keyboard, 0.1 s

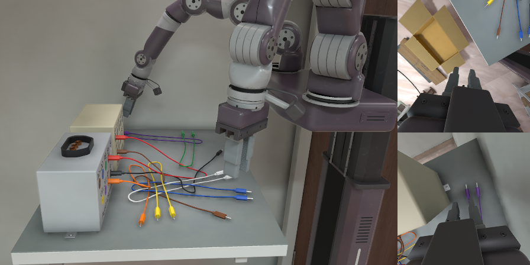R -263 411 1327, -34 94 5, 12 0 99, 25. L 81 286 604, -4 100 4, 64 0 77, 25. Base. Camera 524, 1 34 94, 100 -4 0

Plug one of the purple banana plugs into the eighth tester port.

R> a6 f15 w3
